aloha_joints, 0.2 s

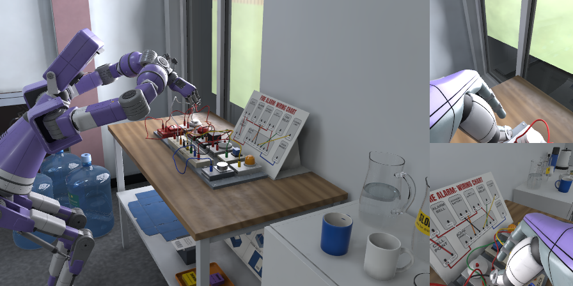R joints 145 37 -84 91 58 -102 126, 662 -195 1054, 49 20 -84, 34 -94 -3, 7, tips 15 31 124, 16 63 125, 6 43 74, -10 40 66. L joints 140 21 -78 80 51 -108 127, 680 108 1054, 49 -19 -85, -34 -94 1, 6, tips 15 -32 124, 16 -62 126, 6 -43 74, -10 -40 66. Torso joints 268. Base. Camera -52 -1826 1552, 42 84 -36, 90 -44 1
[2.443, 0.362, -1.357, 1.391, 0.887, -1.880, 2.208, 0.06, 0.015, -0.032, 0.124, 0.016, -0.062, 0.126, 0.006, -0.043, 0.074, -0.010, -0.040, 0.066, 2.527, 0.639, -1.471, 1.584, 1.014, -1.779, 2.204, 0.07, 0.015, 0.031, 0.124, 0.016, 0.063, 0.125, 0.006, 0.043, 0.074, -0.010, 0.040, 0.066, 0.268, 0.000, 0.000, 0.000]

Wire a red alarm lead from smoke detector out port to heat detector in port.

[2.474, 0.357, -1.347, 1.366, 0.902, -1.895, 2.178, 0.06, 0.015, -0.032, 0.124, 0.016, -0.062, 0.126, 0.006, -0.043, 0.074, -0.010, -0.041, 0.066, 2.562, 0.629, -1.465, 1.563, 1.038, -1.800, 2.182, 0.07, 0.015, 0.031, 0.124, 0.015, 0.062, 0.125, 0.006, 0.044, 0.074, -0.010, 0.040, 0.066, 0.268, 0.000, 0.000, 0.000]
